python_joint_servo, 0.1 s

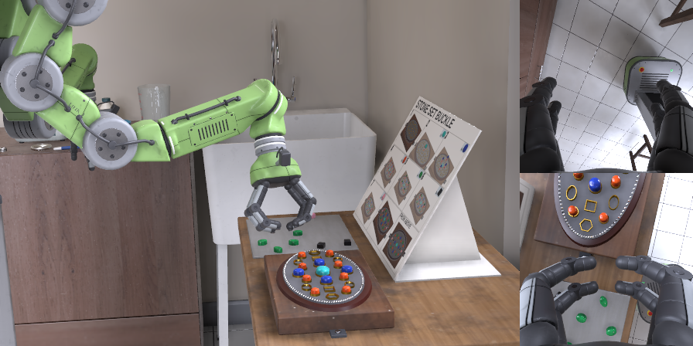R joints 9 -29 63 70 106 131 -52, 401 -355 67, -9 -42 -90, -98 19 1, 21, tips 18 -19 130, 18 19 130, -18 19 131, -18 -19 131. L joints 49 -36 62 88 62 -150 103, 277 426 87, 0 0 -100, 0 -100 0, 126, tips 18 74 147, 18 -74 147, -18 -74 147, -18 74 147. Torso joints 774. Base. Camera -367 -1688 541, 46 86 -23, 87 -48 -4
right.servo_j([0.151, -0.514, 1.104, 1.229, 1.848, 2.289, -0.908])
right.gripper.move(0.021)
right.move_thumb(0.018, -0.019, 0.130)
right.move_index(0.018, 0.019, 0.130)
right.move_middle(-0.018, 0.019, 0.131)
right.move_ring(-0.018, -0.019, 0.131)
left.servo_j([0.860, -0.629, 1.085, 1.527, 1.080, -2.622, 1.792])
left.gripper.move(0.126)
left.move_thumb(0.018, 0.074, 0.147)
left.move_index(0.018, -0.074, 0.147)
left.move_middle(-0.018, -0.074, 0.147)
left.move_ring(-0.018, 0.074, 0.147)
torso.move(0.774)
base.move(0.000, 0.000, 0.000)

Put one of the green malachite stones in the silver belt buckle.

right.servo_j([0.060, -0.510, 1.035, 1.262, 1.927, 2.194, -0.878])
right.move_thumb(0.018, -0.019, 0.131)
right.move_index(0.018, 0.019, 0.131)
right.move_middle(-0.018, 0.018, 0.131)
